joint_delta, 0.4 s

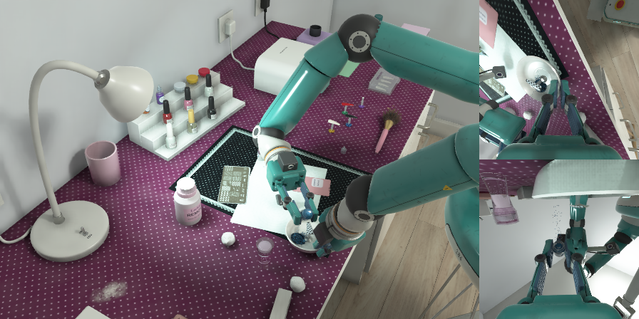R joints 31 59 83 51 88 -149, 495 -189 108, 0 100 -7, -100 0 0, 20. L joints -32 61 95 -2 19 43, 461 -159 34, 6 -37 -93, -16 91 -38, 4. Torso joints 507. Camera 780 390 777, -20 -74 -65, -97 25 1

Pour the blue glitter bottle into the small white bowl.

R500500500500500500496 L500500500500500500496
